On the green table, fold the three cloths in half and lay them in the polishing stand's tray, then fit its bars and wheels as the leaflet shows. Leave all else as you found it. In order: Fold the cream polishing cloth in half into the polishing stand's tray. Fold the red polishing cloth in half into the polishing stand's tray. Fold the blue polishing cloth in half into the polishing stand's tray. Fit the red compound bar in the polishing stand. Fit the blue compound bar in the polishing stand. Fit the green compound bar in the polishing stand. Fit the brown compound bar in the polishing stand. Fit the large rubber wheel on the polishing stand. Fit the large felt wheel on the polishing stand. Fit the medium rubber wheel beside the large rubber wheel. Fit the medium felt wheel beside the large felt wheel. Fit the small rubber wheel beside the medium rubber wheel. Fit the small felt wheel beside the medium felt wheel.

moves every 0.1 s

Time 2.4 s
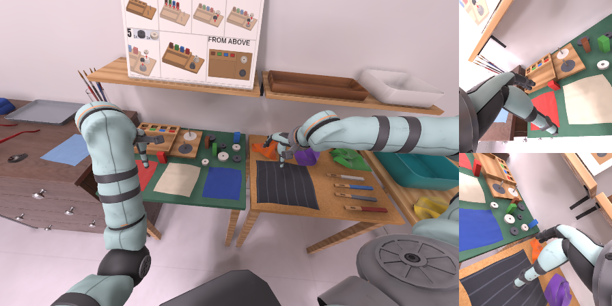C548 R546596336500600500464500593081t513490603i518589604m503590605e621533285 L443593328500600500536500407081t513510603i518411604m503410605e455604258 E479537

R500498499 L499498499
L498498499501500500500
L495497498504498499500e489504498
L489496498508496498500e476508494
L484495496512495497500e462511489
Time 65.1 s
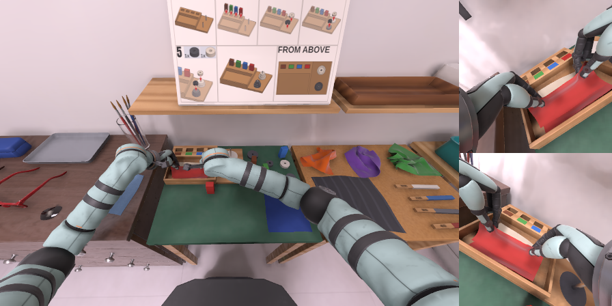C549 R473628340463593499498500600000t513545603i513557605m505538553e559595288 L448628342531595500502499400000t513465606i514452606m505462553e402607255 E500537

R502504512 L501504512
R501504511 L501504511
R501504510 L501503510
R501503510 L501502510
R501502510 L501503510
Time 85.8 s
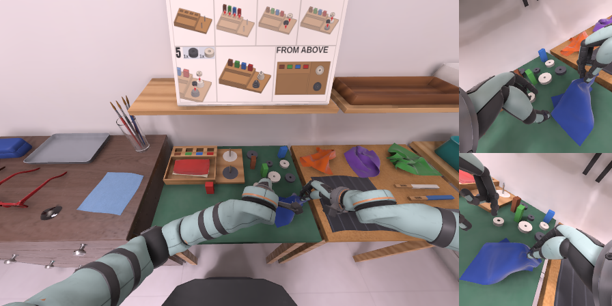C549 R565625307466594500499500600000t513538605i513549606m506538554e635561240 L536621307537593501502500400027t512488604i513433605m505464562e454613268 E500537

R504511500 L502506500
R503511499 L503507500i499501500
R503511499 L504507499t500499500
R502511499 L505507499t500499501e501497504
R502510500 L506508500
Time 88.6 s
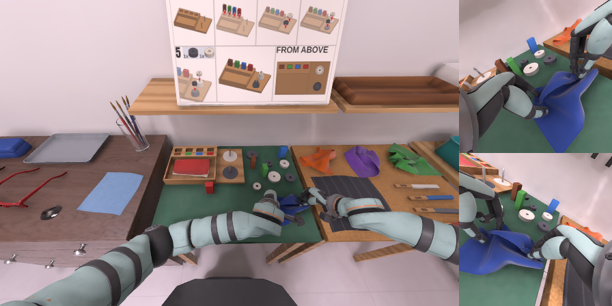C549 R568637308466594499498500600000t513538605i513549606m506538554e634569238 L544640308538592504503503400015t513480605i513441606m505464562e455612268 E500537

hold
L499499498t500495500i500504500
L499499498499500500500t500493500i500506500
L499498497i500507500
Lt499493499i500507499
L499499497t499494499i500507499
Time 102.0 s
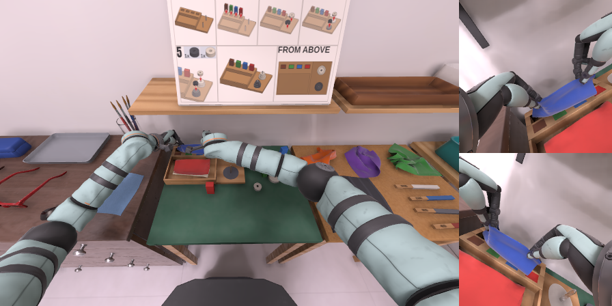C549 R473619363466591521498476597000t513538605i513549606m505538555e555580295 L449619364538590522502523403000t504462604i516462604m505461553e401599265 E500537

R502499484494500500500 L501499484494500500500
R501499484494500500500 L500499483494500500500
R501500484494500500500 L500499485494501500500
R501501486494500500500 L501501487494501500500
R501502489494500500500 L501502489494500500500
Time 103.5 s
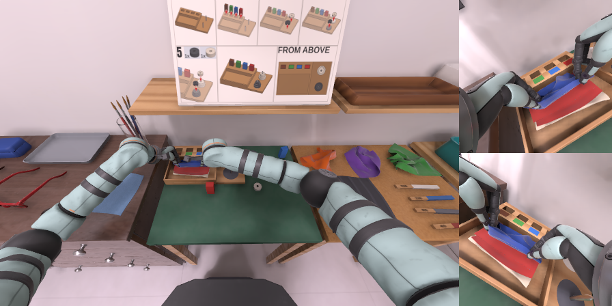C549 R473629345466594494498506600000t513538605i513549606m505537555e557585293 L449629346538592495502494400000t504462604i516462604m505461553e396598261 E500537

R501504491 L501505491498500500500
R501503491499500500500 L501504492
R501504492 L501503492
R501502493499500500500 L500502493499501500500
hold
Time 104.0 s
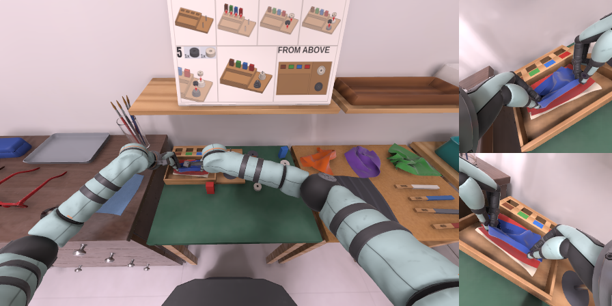C549 R473632341466594491498509600000t513538605i513549606m505537555e558587292 L449632342538592492502491400000t504462604i516462604m505461553e395599258 E500537

L501498499
hold
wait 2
Lt510487497i501509496m500501500
R501499499 Lt509500500i499496500m500502504
Lt509512501i498482502m500504506
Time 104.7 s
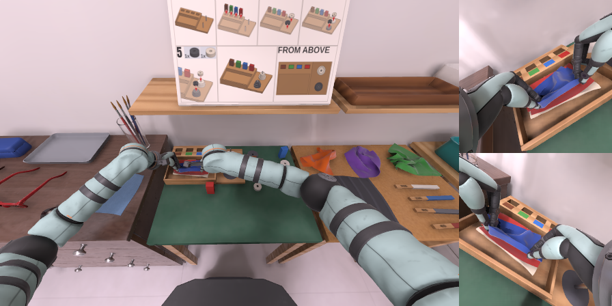C549 R473632341466594491498509600000t513538605i513549606m505537555e558587292 L449632342538592492501491400000t503462604i515462604m505462554e395598259 E500537

Lt507523501i497477502m500502506
Lt510523500i497473500m500500505
Lt506515499m500500504
R501498499 Lt502504499i499494499
Li500501501m500500502
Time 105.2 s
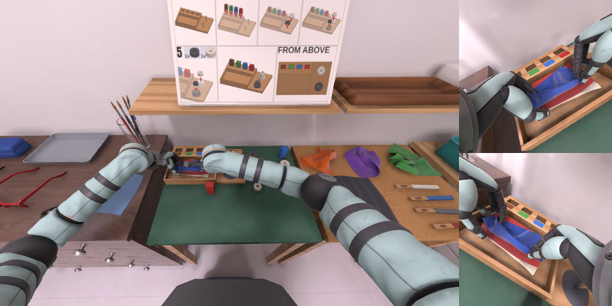C549 R473632341466594491498509600000t513538605i513549606m505537555e558587292 L449632342538592492501491400021t513484604i512436604m505464562e395598259 E500537

hold
L500499500
hold
hold
L501498500
hold
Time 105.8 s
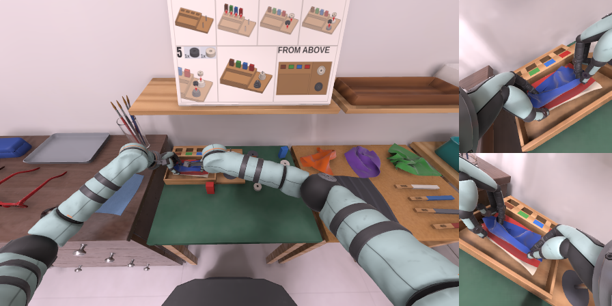C549 R473632341466594491498509600000t513538605i513549606m505537555e558587292 L449632342538592492501491400020t513483604i513439606m505463562e395598259 E500537

hold
L500498500
hold
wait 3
L500499500
hold
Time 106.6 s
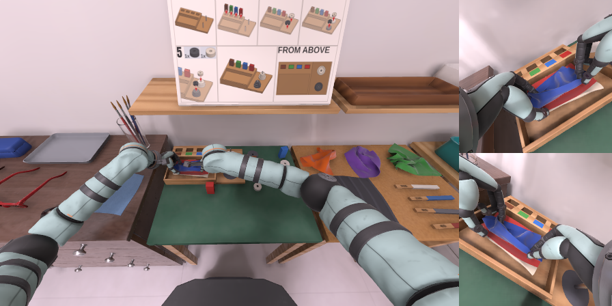C549 R473632341466594491498509600000t513538605i513549606m505537555e558587292 L449632343538592492501491400020t513483604i513439606m505463562e395598259 E500537

L501498499
hold
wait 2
L500495499
L499492499
L498490499
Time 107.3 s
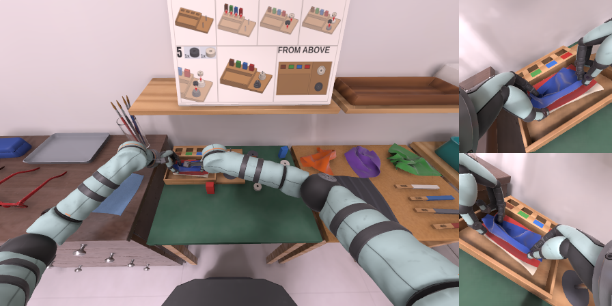C549 R473632341466594491498509600000t513538605i513549606m505537555e558587292 L448631343538592492501491400020t513483604i513439606m505463562e394598259 E500537

L497488499
L498487499
L499488498
L499488498
L500488498
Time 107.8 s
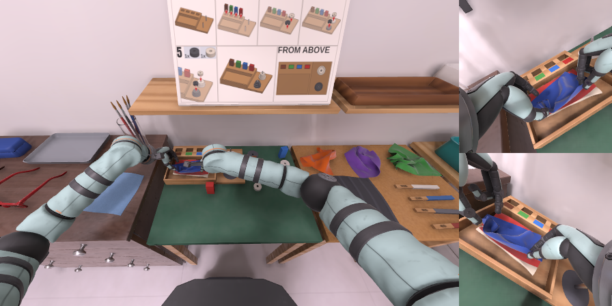C549 R473632341466594491498509600000t513538605i513549606m505537555e558587292 L447624342538592492501491400020t513483604i513439606m505463562e392595260 E500537

L500489497
L500490497
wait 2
L501498499
hold
R501497499
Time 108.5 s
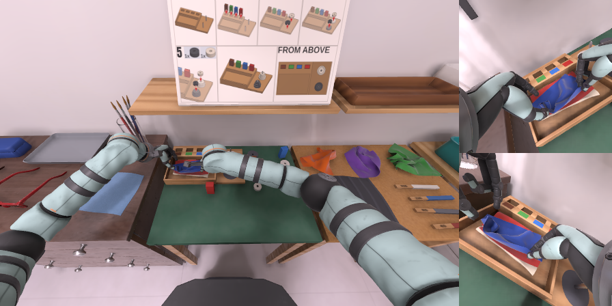C549 R473632341466594491498509600000t513538605i513549606m505537555e558587292 L447622342538592492501491400020t513483604i513439606m505463562e391593260 E500537

R499493500503500500500 L498494497503499501500
R497488501505501500500 L495490495505499501500e497503492
R495485501506501500500 L493488493506499500500
R495483501507501500500 L492488492506499500500
R494482500507501500500 L492488492506499500500
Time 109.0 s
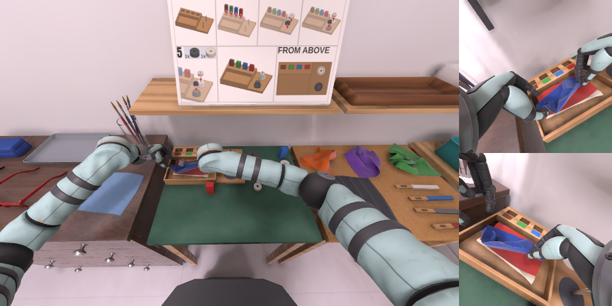C549 R471625342466594501500499600000t513538605i513549606m505537555e557586293 L443617339538593502503501400020t513483604i513439606m505463562e388594255 E500537

R494482499507501500500 L492487491506499500500
R493480498508502499500 L491487490505499500500
R492478498508503499500 L491488489
R491478497508503499500 L491488488502500500500
R490478495508502499500e488492502 L491489487502499500500
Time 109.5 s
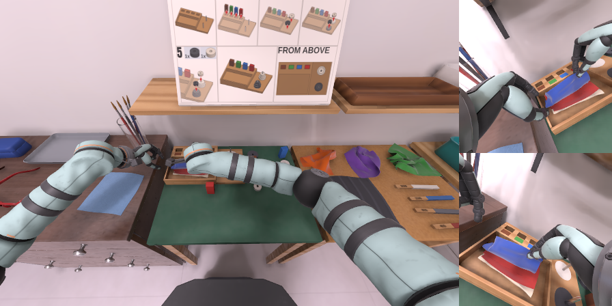C549 R467616342468594515503486599000t513538605i513549606m505537555e553584293 L438611335538592508504507400020t513483604i513439606m505463562e383591247 E500537

R491477494507502498500e488491503 L493491486502499500500
R493477493506502498500e488493502 L495493486
R495476490504502498500 L497495485
R497474487502501498500 L499496483499500500500
R500476483501500498500 L500497482498501500500
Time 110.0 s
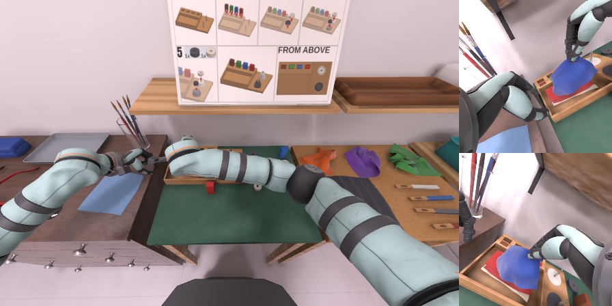C549 R463602337472593524506476597000t513538605i513549606m505537555e548580294 L435608326538592510505508400020t513483604i513439606m505463562e379588240 E500537

R503480480501500498500 L502497482498501500500
R505487480500500497500 L504498484498501501500
R506493481499500497500t501511497i502490497e499502499 L505499486498501501500
R506497481498500498500t501512496i502489496m500500499 L506499488498501500500
R506498481497499499500t501511497i502490497 L506499488
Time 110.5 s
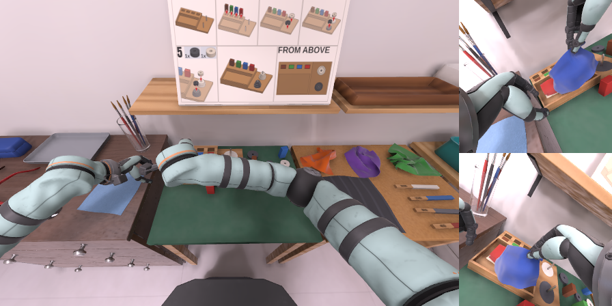C549 R465597328476594524504477597000t513538605i513549606m505537555e547582293 L437608319537593506504505400020t513483604i513439606m505463562e377586236 E500537

R507498480497499499500t500509497i501492497 L505500488498501500500
R508499479497499498500 L506501489498501500500
R509499480497500498500t500510497i501491497 L506502489498500500500
R509499481497500499500t501511496i502490497e501507496 L505502490498500500500
R508499481497499499500t500509497i501491497e504501500 L504501491498501500500
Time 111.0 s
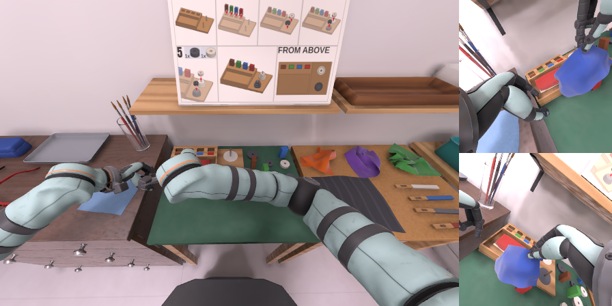C549 R470598316478596517502483598000t513538605i513549606m505538554e548588290 L440610313538593502503501400020t513483604i513439606m505463562e376585234 E500537

R509499481497499498500e505496503 L504501492
R509499482497500498500t500509497m500500501e506492505 L505502493499501500500
R507499484t501510497i502490497e505491506 L504502493
R505499491t501511496i502489497m500500499e504494505
R502499497499500500500t501510497i502490497 L501499498
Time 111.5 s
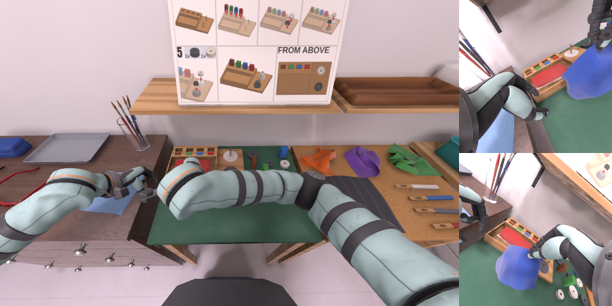C549 R473598309479597514502486599000t513538605i514549606m505538555e550585293 L441612310538593501502500400020t513483604i513439606m505463562e376586232 E500537

Rt500509497i501492497m500500499
Rm500500501
hold
hold
hold
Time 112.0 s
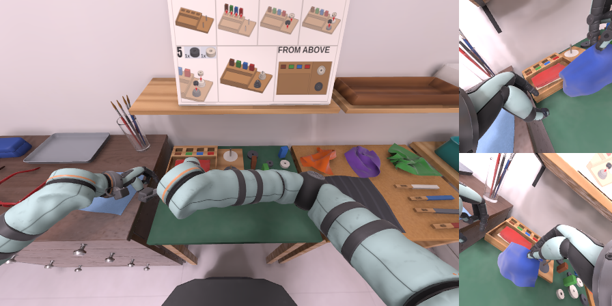C549 R473598309479597514502486599000t513538605i513549606m505538555e550585293 L441612310538593501502500400020t513483604i513439606m505463562e376586232 E500537

hold
hold
hold
hold
hold
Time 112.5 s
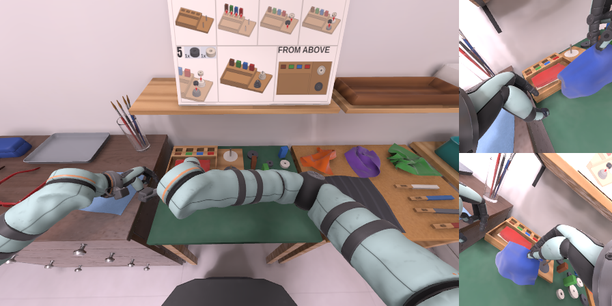C549 R473598309479597514502486599000t513538605i513549606m505538555e550585293 L441612310538593501502500400020t513483604i513439606m505463562e376586232 E500537

hold
hold
hold
hold
hold
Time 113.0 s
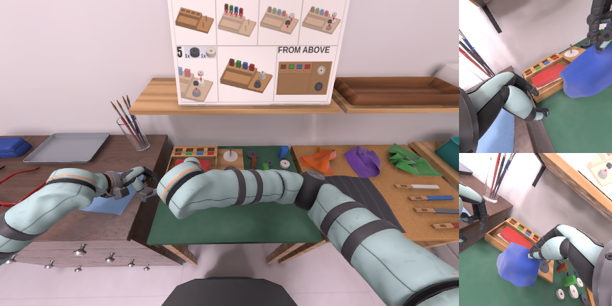C549 R473598309479597514502486599000t513538605i513549606m505538555e550585293 L441612310538593501502500400020t513483604i513439606m505463562e376586232 E500537

hold
hold
hold
hold
hold
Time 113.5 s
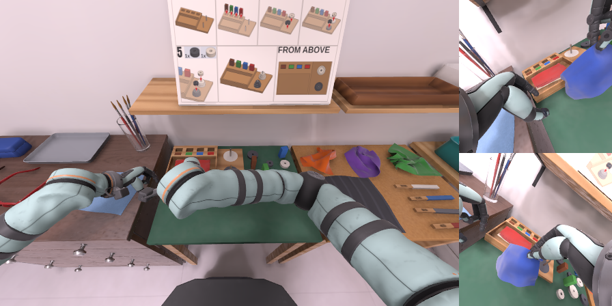C549 R473598309479597514502486599000t513538605i513549606m505538555e550585293 L441612310538593501502500400020t513483604i513439606m505463562e376586232 E500537

hold
hold
hold
hold
hold
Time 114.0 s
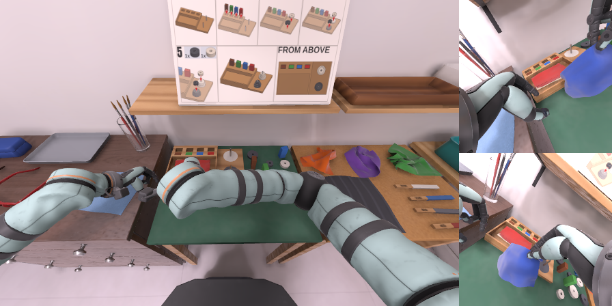C549 R473598309479597514502486599000t513538605i513549606m505538555e550585293 L441612310538593501502500400020t513483604i513439606m505463562e376586232 E500537

hold
hold
hold
hold
hold
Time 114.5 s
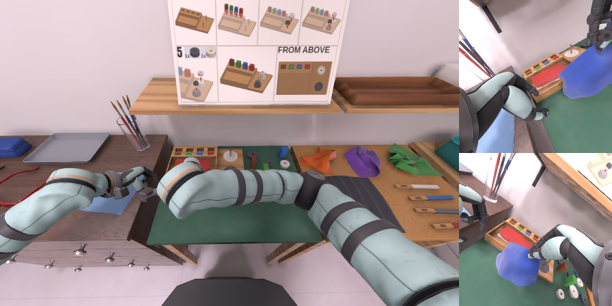C549 R473598309479597514502486599000t513538605i513549606m505538555e550585293 L441612310538593501502500400020t513483604i513439606m505463562e376586232 E500537

hold
hold
hold
hold
hold
hold
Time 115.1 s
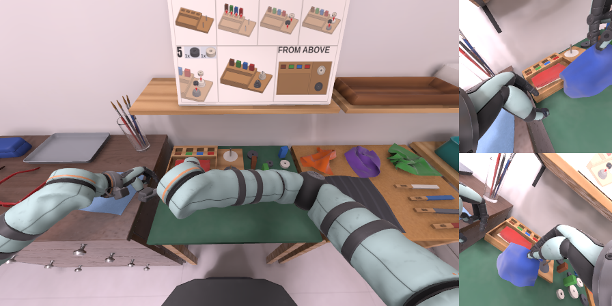C549 R473598309479597514502486599000t513538605i513549606m505538555e550585293 L441612310538593501502500400020t513483604i513439606m505463562e376586232 E500537

hold
hold
hold
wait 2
R507500495499499500500e508496503 L505498499
R513503492499499501500e514498503 L509498498
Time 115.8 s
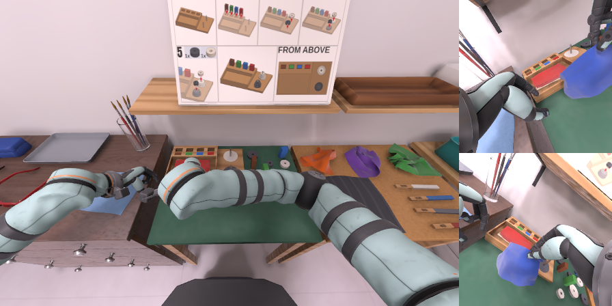C549 R474598308479597513501487599000t513538605i513549606m505538555e552584293 L442612310538593501502500400020t513483604i513439606m505463562e376586233 E500537

R516504492498500502500 L511499498
R516505492497500502500 L512499498
R516506492498499502500 L513499498
R518507492498499502500 L513500498
R519508491497500502500i502491497 L514500498e508510509
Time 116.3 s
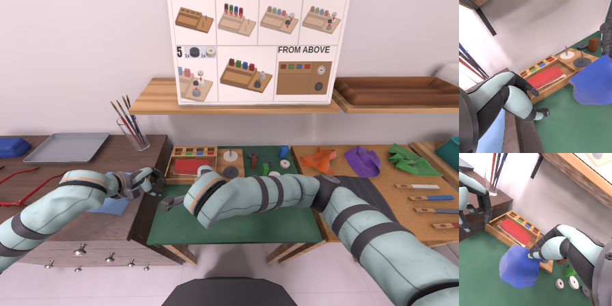C549 R482602304475597509500491600000t513538605i513550606m505538555e562588292 L448612309538593501502500400020t513483604i513439606m505463562e378589237 E500537

R519509492497500502500 L515500498e509511509
R519511493497499502500i501491498 L516500497
R519512494497499502500 L517501497
R520513495498499502500 L517501498
R520514496498499502500 L517501498
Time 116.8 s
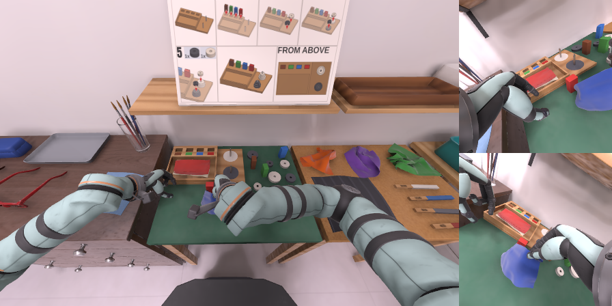C549 R491608301472596504499496600000t513538605i513549606m505538555e575594287 L455613309538593501502500400020t513483604i513439606m505463562e383594242 E500537

R520515496498500503500 L518501498
R520516497498500503500 L519502497
R520517497498499502500 L518502497
R519517495499499502500 L517502497
R519516494499500502500 L517503496
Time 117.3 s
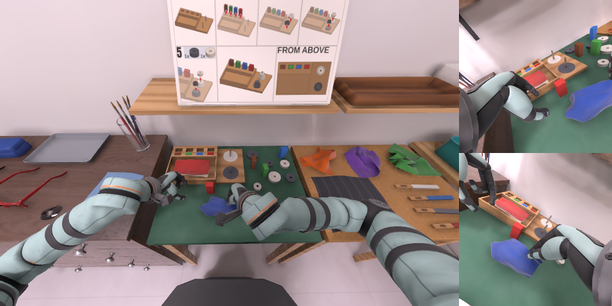C549 R503619299467594500498499600000t513538605i513549606m505538555e590597279 L466615308538593501502500400020t513483604i513439606m505463562e389600248 E500537

R518516494499500502500 L517503496
R518516493500500502500e524498485 L516503496
R518515493 L515503496
R516514493500500501500 L515503496
R515514492500500501500 L514504496
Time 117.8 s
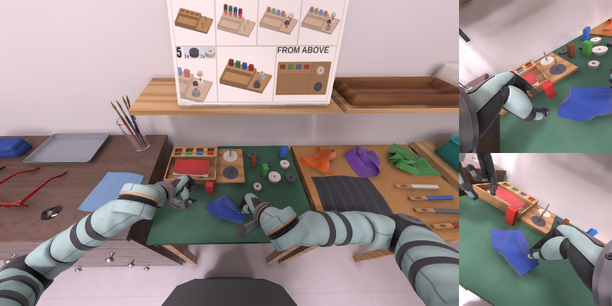C549 R512628296464593499498500600000t513538605i513548606m505538555e603597270 L474618306538593501502500400020t513483604i513439606m505463562e396605251 E500537

R515514492 L512504496
R514513493 L511503496
R512512493 L510503497
R511511493 L509503497
R510510493 L508503497
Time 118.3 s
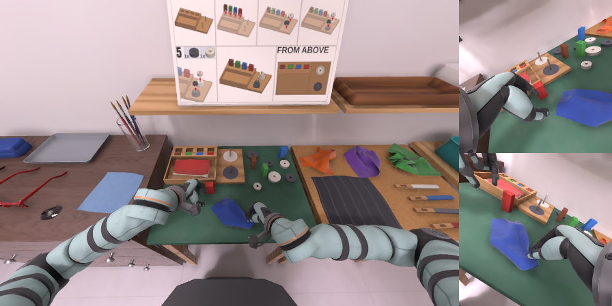C549 R519636293463593499498500600000t513538605i513548606m505538555e610597263 L480621305537593501502500400020t513483604i513439606m505463562e401609252 E500537

R508508493 L507502497
R505505496
L501499499
R500499499
hold
hold
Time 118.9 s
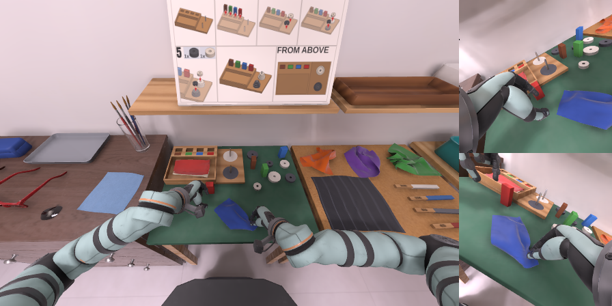C549 R522639291463593499498500600000t513538605i513548606m505538555e613597260 L482622304538593501502500400020t513483604i513439606m505463562e403610253 E500537

hold
hold
R499498500 L499499499
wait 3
L504500498500498500500t500502501i500497500
L509502497500496501500
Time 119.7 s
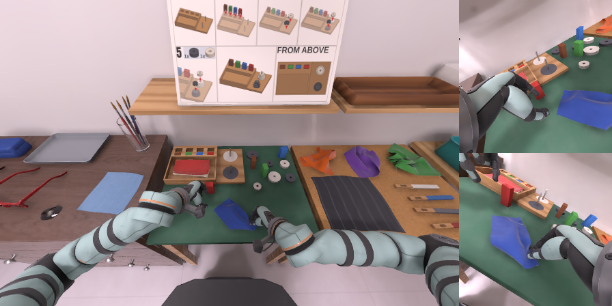C549 R522639291463593499498500600000t513538605i513548606m505538555e612597260 L482622304538593501502500400020t513483604i513439606m505463562e404610252 E500537

R500499499 L512504497500494501500t500502500
L513506497500493501500
L512508497500493501500
L512509496500493501500
L512510496500492501500
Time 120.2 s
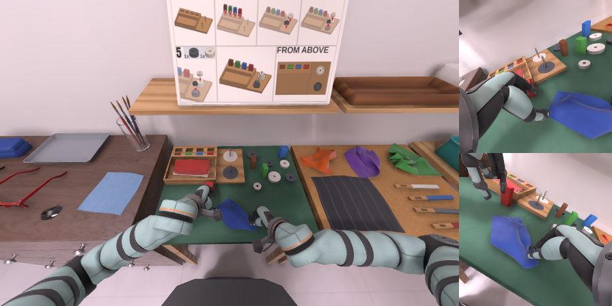C549 R521639291463593499498500600000t513538605i513548606m505538555e612597260 L489626303535593505515500401023t513485604i513436606m505463562e415617252 E500537

L511512496500492501500
L509513497500494501500
L508512497500495500500e508503498
L506513497
L505514498
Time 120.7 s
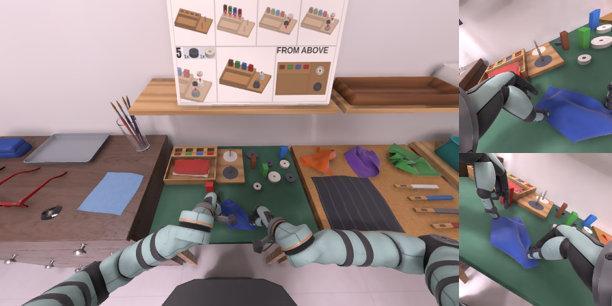C549 R521639291463593499498500600000t513538605i513548606m505538555e612597260 L494633302534594509526500403023t513485604i513436606m505463562e421620249 E500537

L504514498
L502511498
L501506499
hold
hold
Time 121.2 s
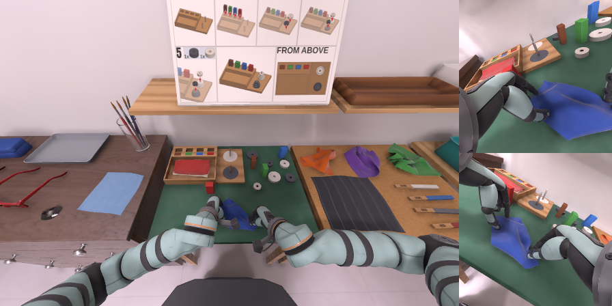C549 R521639291463593499498500600000t513538605i513548606m505538555e612597260 L496640302534594509526500403023t513485604i513436606m505463562e420621248 E500537

hold
L500499498
L502500498
L502501498
L501502498
hold
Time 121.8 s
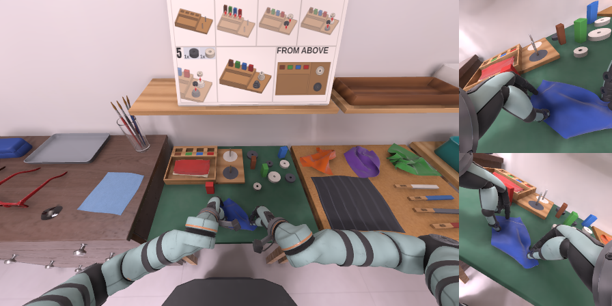C549 R521639291463593499498500600000t513538605i513548606m505538555e612597260 L496640302534594509526500403024t513485604i513435606m505463562e421621248 E500537

hold
Li500502499
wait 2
Li500502500
hold
Lt500501501
hold
Lt500496500i500505500
Lt500495500
L501500499
Lt500495500i500505500
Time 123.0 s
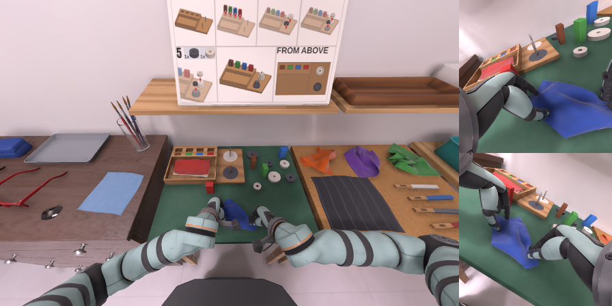C549 R521639291463593499498500600000t513538605i513548606m505538555e612597260 L497640301534594508526499403021t513484605i513437605m505463562e421621248 E500537

Lt500494500i500505500
Li500505500
Lt500494500i500505500
Lt500492499i500505500
Li500505500
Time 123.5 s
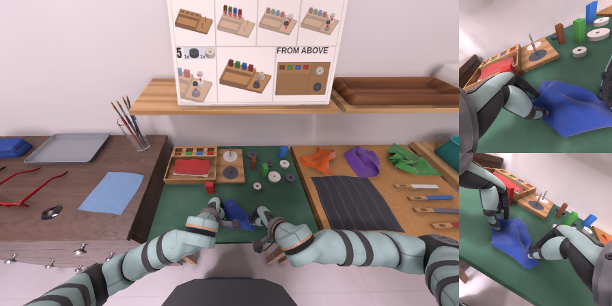C549 R521639292463593499498500600000t513538605i513548606m505538555e612597260 L497640301534594508525499403016t512482605i513444605m505463562e421621248 E500537

Lt500491499i500505500
Li500506500
Li501506500
Lt500495500i501507500
Lt500495500i500503499
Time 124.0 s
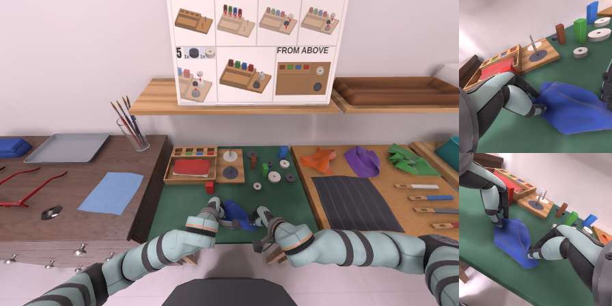C549 R521639291463593499498500600000t513538605i513548606m505538555e612597260 L497640302534594509526500403006t513474605i513448606m505463562e421621248 E500537

Lt500495500
Lt500495500
L500500498t500494500
Lt500494500
Lt500493500
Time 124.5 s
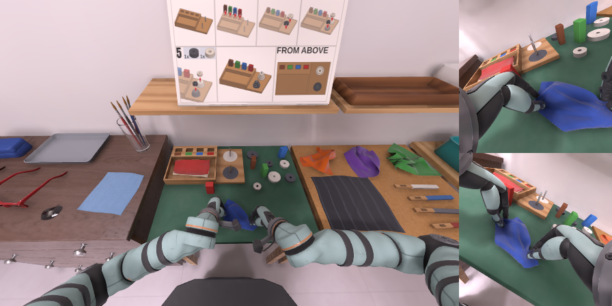C549 R521639291463593499498500600000t513538605i513548606m505538555e612597260 L497640301534594509526500403000t513468605i513450605m505463563e421621248 E500537

Lt500492499
Lt500492499i500501500
L499501501t500491497i501506499m500500499
Lt501486495i502512497m500500497
Lt501483494i502514495
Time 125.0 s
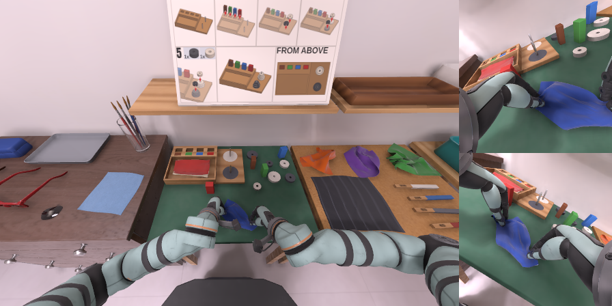C549 R521639292463593499498500600000t513538605i513548606m505538555e612597260 L497640301534594508526499403000t513464606i513452605m505463562e421621248 E500537

L499500500500500501500m500500497
Lm500500497
hold
Lt501483494i502513495m500500497
hold
Lm500500498
Lm500500498
Lm500500498
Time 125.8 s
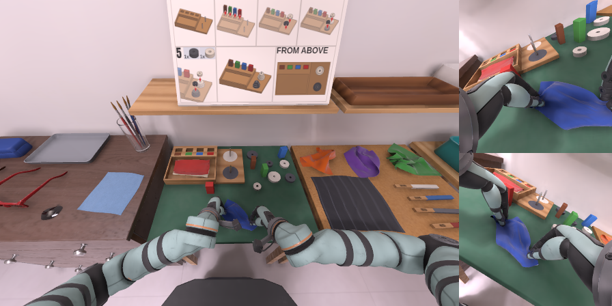C549 R521639291463593499498500600000t513538605i513548606m505538555e612597260 L497640301533594508526499403000t513464606i513452605m505463555e421621248 E500537

Lm500500498
Lm500500498
Lm500499498
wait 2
Rt500506498i501494498m500499501
R500498499t500495500i500503499m500499503
R500497499t500482500i500512499m500500504
Rt500479499i499515499m500500506
